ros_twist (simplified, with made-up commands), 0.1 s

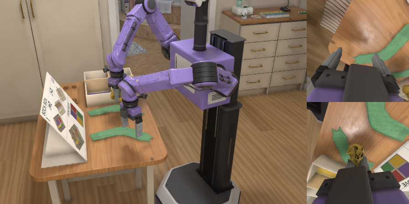R 435 -135 123, 0 0 -100, 85 53 0, 15. L 476 142 107, 0 1 -100, 25 -97 -1, 94. Base. Camera 898 1293 917, -37 -80 -48, -90 43 -1

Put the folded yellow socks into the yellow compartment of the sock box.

right_twist: {linear: {x: -0.001, y: 0.003, z: -0.001}, angular: {x: 0.00, y: 0.00, z: 0.00}}
right_gripper: {position: 0.012}
left_twist: {linear: {x: 0.000, y: 0.000, z: 0.000}, angular: {x: 0.00, y: 0.00, z: 0.00}}
left_gripper: {position: 0.094}
cmd_vel: {linear: {x: -0.012, y: 0.000}, angular: {z: -0.08}}
